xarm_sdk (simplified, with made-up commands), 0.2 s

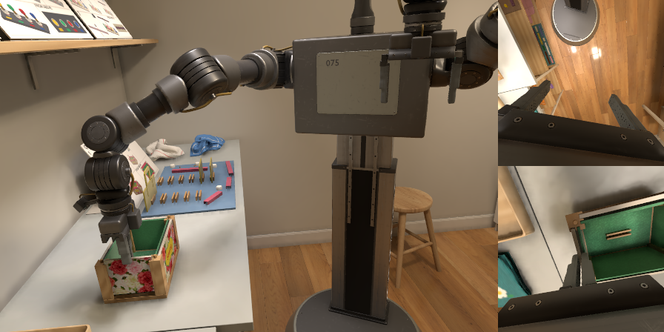R 632 -424 122, 0 0 -100, -89 -46 0, 5. L 356 150 439, 0 0 -100, 0 100 0, 110. Base. Camera 1134 149 576, -84 -41 -34, -41 91 -8
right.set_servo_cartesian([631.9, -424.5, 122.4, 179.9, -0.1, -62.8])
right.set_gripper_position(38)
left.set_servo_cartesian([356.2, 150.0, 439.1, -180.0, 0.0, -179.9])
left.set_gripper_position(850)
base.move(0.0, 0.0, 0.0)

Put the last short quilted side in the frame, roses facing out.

right.set_servo_cartesian([632.0, -424.5, 121.8, 179.9, -0.1, -62.8])
right.set_gripper_position(0)
left.set_servo_cartesian([356.2, 150.3, 439.0, -180.0, 0.0, -179.9])
